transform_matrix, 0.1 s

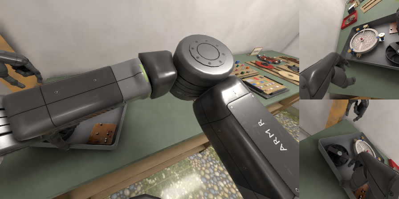R 428 193 64, -1 0 -100, 98 22 -1, 35, tips 19 8 125, 15 72 126, 7 44 74, -10 40 66, -22 39 59. L 637 365 133, 0 0 -100, -54 84 0, 21, tips 15 -21 125, 15 -72 126, 6 -43 74, -10 -40 66, -22 -39 60. Base. Head -12 28. Camera 234 -15 387, 69 -18 -70, -19 -98 6
right matrix: -0.218 0.976 -0.010 0.428 0.976 0.217 -0.003 0.193 -0.001 -0.010 -1.000 0.064; gripper: 0.035; thumb: 0.019 0.008 0.125; index: 0.015 0.072 0.126; middle: 0.007 0.044 0.074; ring: -0.010 0.040 0.066; little: -0.022 0.039 0.059
left matrix: -0.843 -0.538 0.004 0.637 -0.538 0.843 -0.001 0.365 -0.003 -0.003 -1.000 0.133; gripper: 0.021; thumb: 0.015 -0.021 0.125; index: 0.015 -0.072 0.126; middle: 0.006 -0.043 0.074; ring: -0.010 -0.040 0.066; little: -0.022 -0.039 0.060
base: 0.000 0.000 0.000
head: -0.201 0.481

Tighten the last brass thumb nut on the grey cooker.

right matrix: -0.218 0.976 -0.002 0.467 0.976 0.218 -0.004 0.184 -0.004 -0.003 -1.000 0.062; gripper: 0.019; thumb: 0.014 0.026 0.124; index: 0.015 0.071 0.126; ring: -0.010 0.041 0.065; little: -0.021 0.039 0.059
left matrix: -0.843 -0.538 0.001 0.639 -0.538 0.843 0.000 0.364 -0.001 -0.001 -1.000 0.132; little: -0.021 -0.039 0.060
